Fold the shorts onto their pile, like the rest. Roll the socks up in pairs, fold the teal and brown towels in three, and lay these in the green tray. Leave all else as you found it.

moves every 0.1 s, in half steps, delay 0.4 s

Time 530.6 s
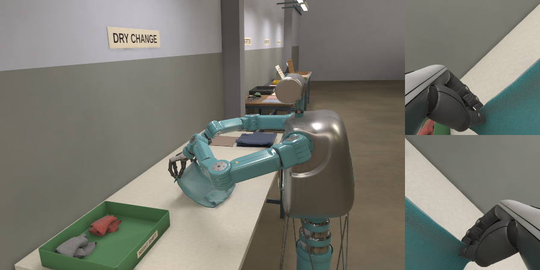C515 R483641663487599505407486533001t516535625i521551625m506551626e571601697 L464641611486599505593515466001t514466625i521450625m502450625e515613532

R496410502504500512500e501456498 L498410503504500512500
R496410502504500512500 L496410502504500512500
R494412501505500511500 L494412501504500512500
R492416502505500511500 L493416503505500511500e497456508
R491418503504500512500i498481491 L491418503505500511500
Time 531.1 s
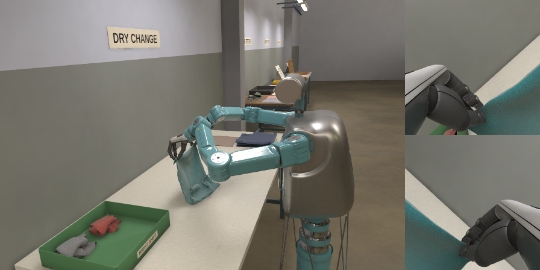C515 R484620663479598507408478532001t516535625i521551625m506551626e572591699 L464620611479597508591523466001t514466625i521450625m501450625e514604532

R487422505504500512500 L487422505505500511500
R481426506505500511500 L483426508503500509500
R475432507504500508500e498466482 L477432509503500509500
R472436510502500508500e496464478 L473436508503500509500
R470442511502500508500 L470442511503500509500
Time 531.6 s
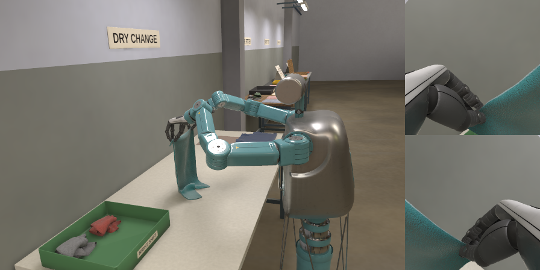C515 R482596664469594511411467531001t516535625i521551625m506551626e571581697 L462596612469594512588534467001t514466625i521450625m501450626e513593534

R472444510503500509500 L470444511503500509500
R473454511503500507500 L472454510503500507500
R474460509503500507500 L473458508503500507500
R484478506 L485476504
hold
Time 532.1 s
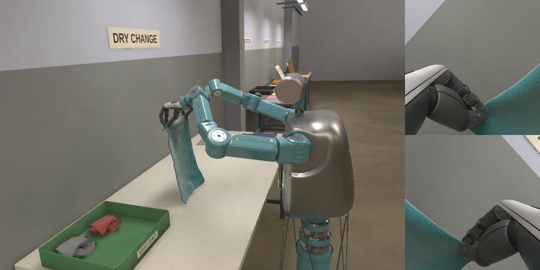C515 R475578666462591514414459530001t516535625i520551626m506551626e570572692 L456578614461591515585542468001t514466625i521450625m501450626e513584540

R500498500 L500500500
hold
hold
hold
hold
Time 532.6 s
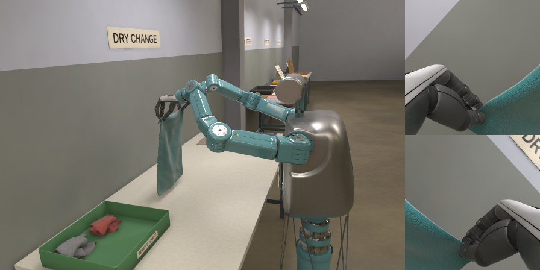C515 R470570668458589515416455529001t516536624i520551626m506551626e568569687 L451570616458589516583545469001t514466625i521450625m501449626e514579545

hold
hold
hold
hold
hold
